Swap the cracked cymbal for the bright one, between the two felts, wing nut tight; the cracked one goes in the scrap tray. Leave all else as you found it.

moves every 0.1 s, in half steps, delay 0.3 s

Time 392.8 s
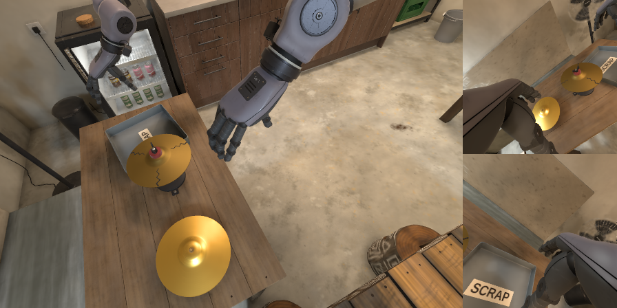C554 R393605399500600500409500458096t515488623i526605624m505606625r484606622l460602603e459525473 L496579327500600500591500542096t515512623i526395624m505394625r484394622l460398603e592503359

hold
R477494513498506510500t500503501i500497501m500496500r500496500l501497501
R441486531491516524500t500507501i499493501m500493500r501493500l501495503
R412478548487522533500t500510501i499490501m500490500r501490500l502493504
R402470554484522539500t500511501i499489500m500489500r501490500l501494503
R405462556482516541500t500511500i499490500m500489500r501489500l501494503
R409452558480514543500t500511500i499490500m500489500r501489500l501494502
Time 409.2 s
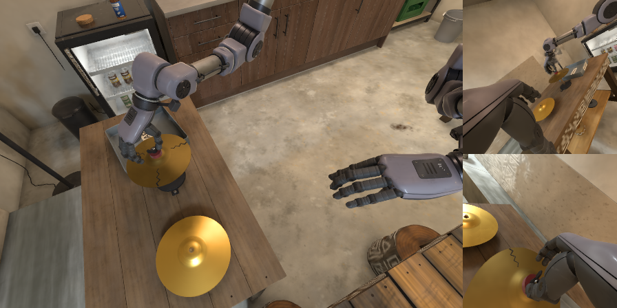C554 R427616347500600500429499429049t518515625i523578626m505578625r486579622l465579609e499581423 L554598305461592503592539492096t515512623i526395624m505394625r484394622l460398603e628590367

R471498485
R481498473t496503499
R493498468t497505499
R507500468t499507499
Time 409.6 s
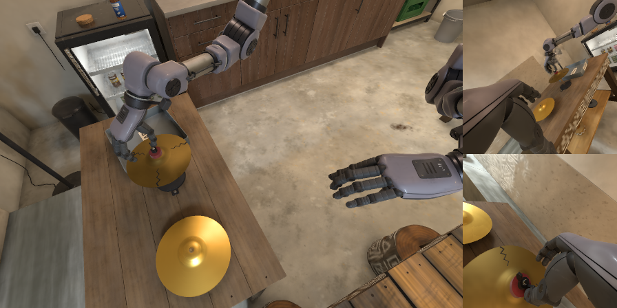C554 R422616346500600500429500429054t515510625i523578626m505578625r486579622l465579609e495578421 L554599305461592503592539492096t515512623i526395624m505394625r484394622l460398603e628590367

R517500471t501508500
R527502479t504507500
R534502490t507506501
R538502504t506502501
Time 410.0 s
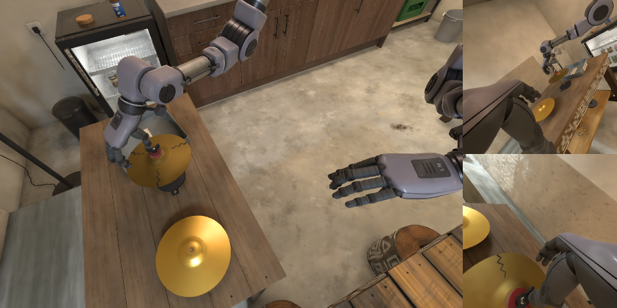C554 R422616341499600500430500429050t508513623i523578626m505578625r486579622l465579609e496577415 L554599305461592503592539492096t515512623i526395624m505394625r484394622l460398603e628590367

R533504517t507499501
R523504527t506496501
R509504534t503494500
R493500534t500493500
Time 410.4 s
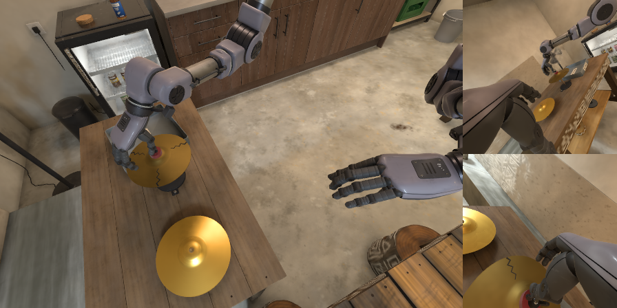C554 R428615341499600500430499429042t515522624i523578626m505578625r486579622l465579609e500580417 L554598304461592503592539492096t515512623i526395624m505394625r484394622l460398603e628590367

R481498527t498493500
R473498517t497494500
R468498509t496496500
R468498495t496498500
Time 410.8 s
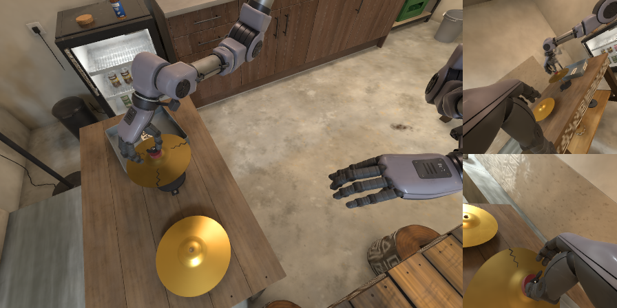C554 R428616347499600500429499429047t519516624i523578626m505578625r486579622l465579609e499581423 L554598305461592503592539492096t515512623i526395624m505394625r484394622l460398603e628590367

R473498483t495501500
R483498471t496503500
R495500468t497505500
R507500468t499507500
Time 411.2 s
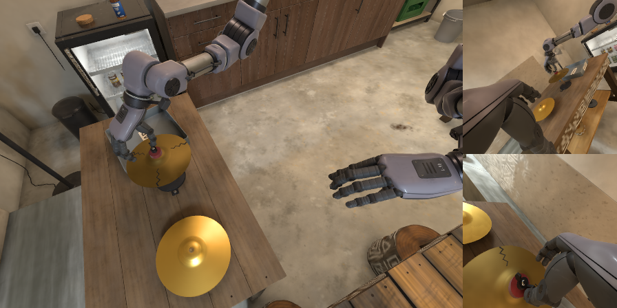C554 R422616346500600500429500429054t516509624i523578626m505578625r486579622l465579609e495578421 L554598305461592503592539492096t515512623i526395624m505394625r484394622l460398603e628590367

R519500473t501508500
R529502479t504508500
R536502490t507506500
R538504504t508502500
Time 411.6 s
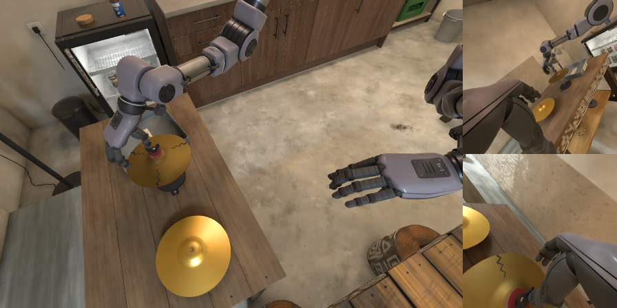C554 R422615341499600500430500429050t508513624i523578626m505578625r486579622l465579609e496577415 L554599305461592503592539492096t515512623i526395624m505394625r484394622l460398603e628590367

R531504517t507499500
R519504529t505495501
R509502534t503494501
R493500532t500493501
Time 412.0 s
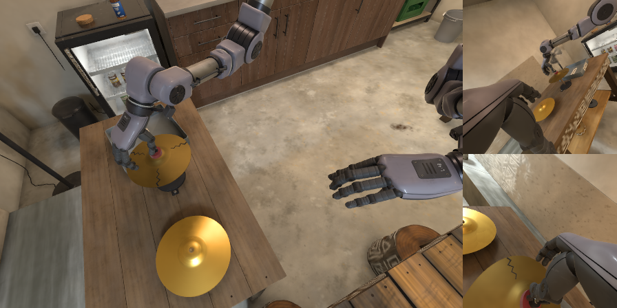C554 R428615341499600500430499429041t515522624i523578626m505578625r486579622l465579609e500580417 L554598304461592503592539492096t515512623i526395624m505394625r484394622l460398603e628590367

R481498525t499494501
R471498517t497494500
R468498507t496496500
R468498493t495498500
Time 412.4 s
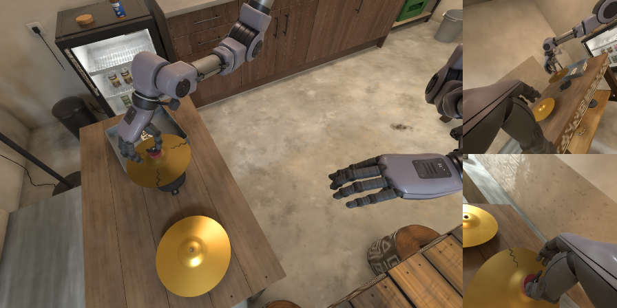C554 R428615347500600500429499429047t520517625i523578626m505578625r486579622l465579609e499581423 L554598305461592503592539492096t515512623i526395624m505394625r484394622l460398603e628590367

R473498481t495501500
R483498471t496503499
R495498468t497505499
R507500468t499507499
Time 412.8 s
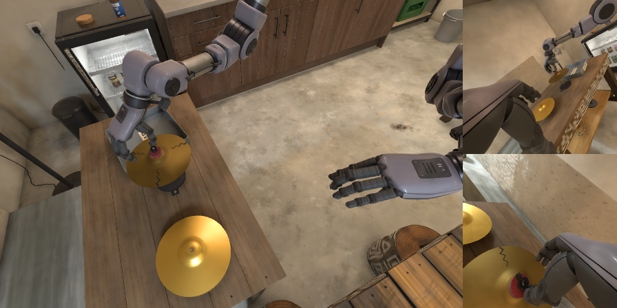C554 R422615346500600500429500429054t516509625i523578626m505578625r486579622l465579609e495578421 L554599305461592503592539492096t515512623i526395624m505394625r484394622l460398603e628590367

R519500473t501508500
R531502481t504507500
R536502492t507505501
R538502506
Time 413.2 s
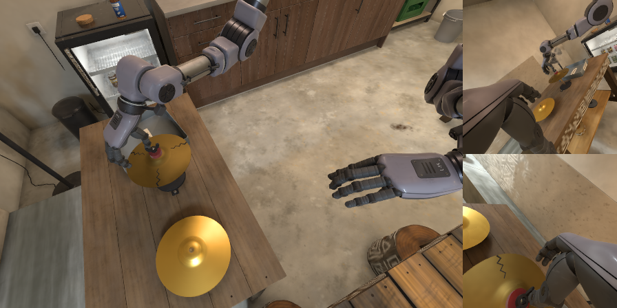C554 R422615341499600500430500429050t508514623i523578626m505578625r486579622l465579609e496577415 L554598305461592503592539492096t515512623i526395624m505394625r484394622l460398603e628590367

R529504519t507499501
R519504529t506495501
R507504534t504493501
R491500534t501493500
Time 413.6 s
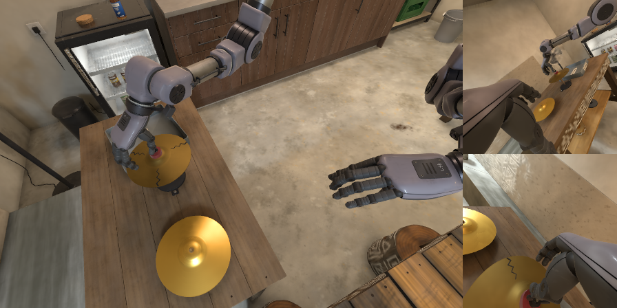C554 R428615341499600500430499429041t515522624i523578626m505578625r486579622l465579609e500580417 L554598304461592503592539492096t515512623i526395624m505394625r484394622l460398603e628590367

R481498525t498493500
R471498515t497494500
R468498505t495496500
R468498493t495498500
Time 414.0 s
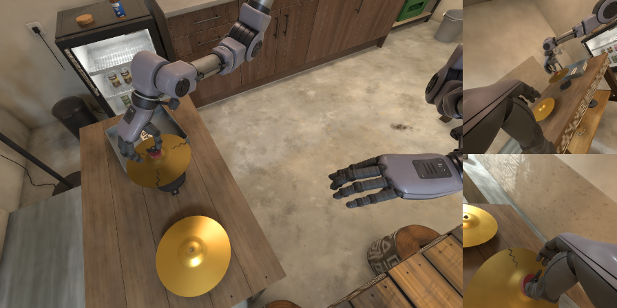C554 R428615347499600500429499429047t520516624i523578626m505578625r486579622l465579609e499581423 L554598305461592503592539492096t515512623i526395624m505394625r484394622l460398603e628590367

R473498481t494501500
R485498469t497503500
R499500468t500503500
R511502470t501503500
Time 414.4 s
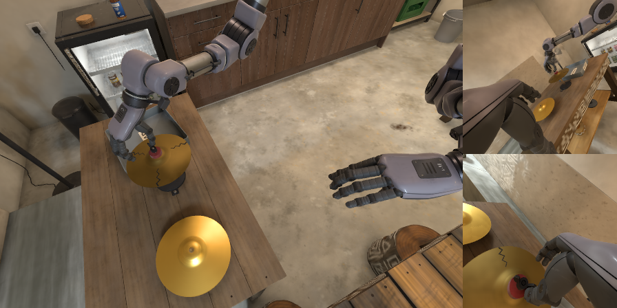C554 R421615346500600500429500429052t515512625i523578626m505578625r486579622l465579609e495578421 L554598305461592503592539492096t515512623i526395624m505394625r484394622l460398603e628590367

R521502477
R529502487
R532502497
R528502509
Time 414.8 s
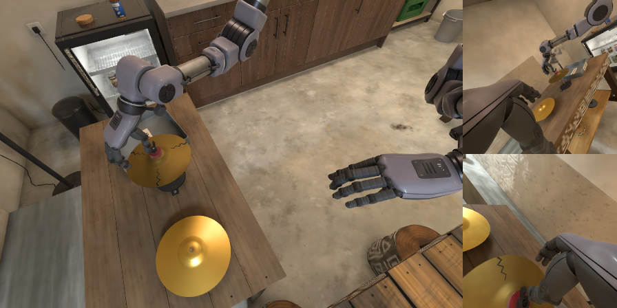C554 R423615340500600500429500429048t515515625i523578626m505578625r486579622l465579609e497577415 L554598305461592503592539492096t515512623i526395624m505394625r484394622l460398603e628590367

R521500517
R513498521
R507500522
R501500522
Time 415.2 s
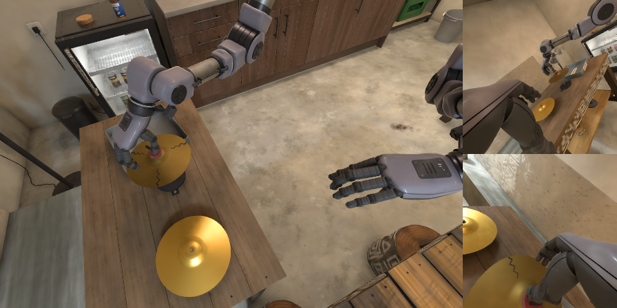C554 R429615341499600500429499429048t515516625i523578626m505578625r486579622l465579609e501580417 L554598305461592503592539492096t515512623i526395624m505394625r484394622l460398603e628590367

R495500520
R493500514
R493500512
R494500508
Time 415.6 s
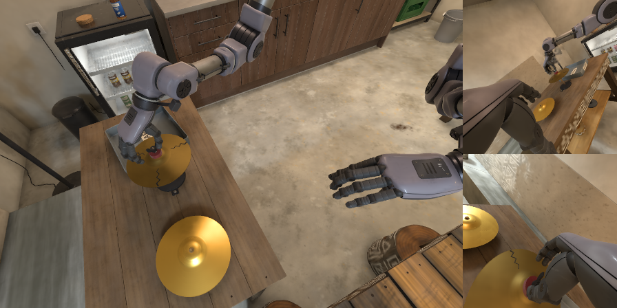C554 R429615346499600500429499429048t515516625i523578626m505578625r486579622l465579609e500581422 L554598305461592503592539492096t515512623i526395624m505394625r484394622l460398603e628590367

R492498506
hold
hold
hold
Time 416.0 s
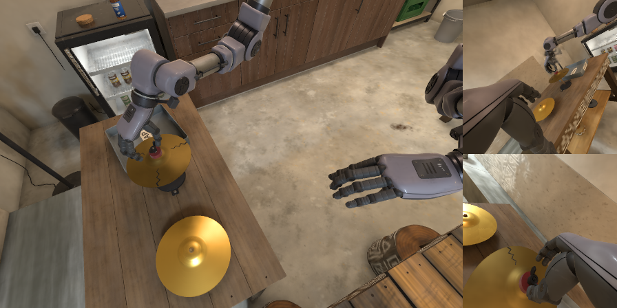C554 R428615347499600500429500429048t515516625i523578626m505578625r486579622l465579609e499581424 L554598305461592503592539492096t515512623i526395624m505394625r484394622l460398603e628590367

R506502500500514500500t500502500i500497500m500498500r500498500l500498500
R510502500500526500500t500505500i499495500m500495500r500495500l501495500
R512502501500532500500i499495500
R510500502500534500500t500505500i499494500m500495500r500495500l501495500
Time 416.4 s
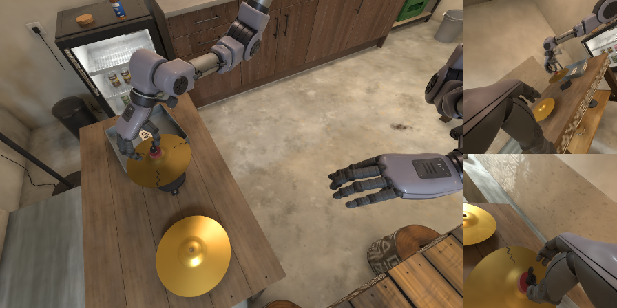C554 R428615348499600500427499432047t515516625i523578626m505578625r486578622l465579609e500581423 L554598305461592503592539492096t515512623i526395624m505394625r484394622l460398603e628590367

R510502502500534500500t500504500i499494500m500495500r500495500l501495500
R510502502500532500500t500504500i499494500m500495500r500495500l501495500
R506502500502520500500t500504500i499494500m500495500r500495500l501495500
R502500500t500505500i499494500m500495500r500495500l501495500
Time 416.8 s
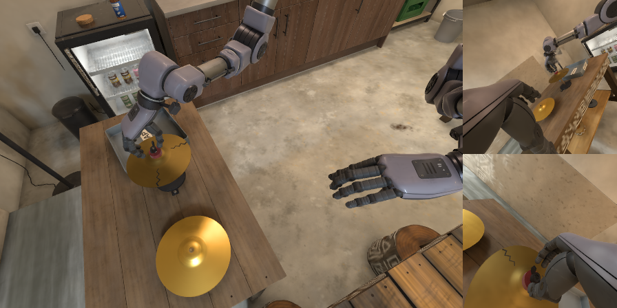C554 R430615348500600500413500451035t515521625i523571626m505572625r487572622l467572609e505583420 L554598305461592503592539492096t515512623i526395624m505394625r484394622l460398603e628590367

R500500500500500500500t500505500i499494500m500495500r500495500l501495500
Rt500505500i499494500m500495500r500495500l501495500
Rt500505500i499494500m500495500r500495500l501495500
Rt500505500i499493500m500495500r500495500l501495500
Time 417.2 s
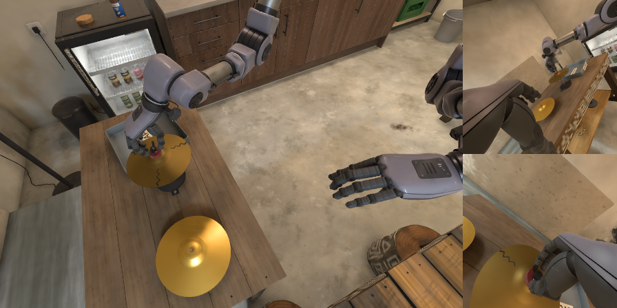C554 R431615348500600500409500459023t515527625i522564626m505566625r488566622l468566609e507583418 L554598305461592503592539492096t515512623i526395624m505394625r484394622l460398603e628590367

Rt500505500i499493500m500495500r500494500l501495500
Rt500506500i499493499m500495500r500494500l501495500
Rt500501499i500498499m500495500r501494500l501495500
Rt501506498i500495498m500499499r501493500l501493500
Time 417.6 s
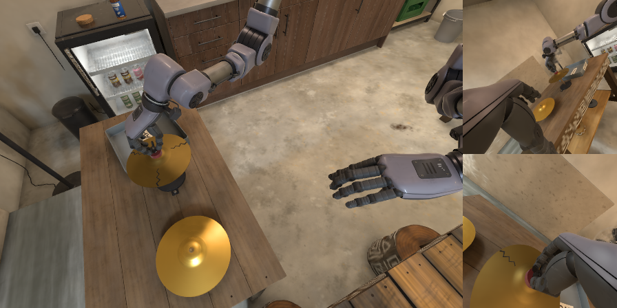C554 R431615348500600500409500459012t515531625i521557626m505560625r488560622l469560609e507583418 L554598305461592503592539492096t515512623i526395624m505394625r484394622l460398603e628590367

Rt501513496i499493498m500498499
R500500500500498500500t502519494i499490497m500497498
R500500500500486500500t502519494i499490496m500496498
R500500502500474500500i499489496m500494498r500496498l500499500
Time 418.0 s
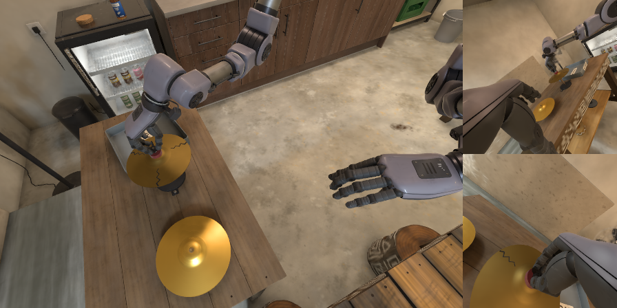C554 R431615348500600500409500459009t515532624i521554626m505559625r489552622l471553610e507583418 L554598305461592503592539492096t515512623i526395624m505394625r484394622l460398603e628590367

R500498502500466500500t502518494
R500496500500462500500m500495498
R500494502500464500500
R500492502500468500500
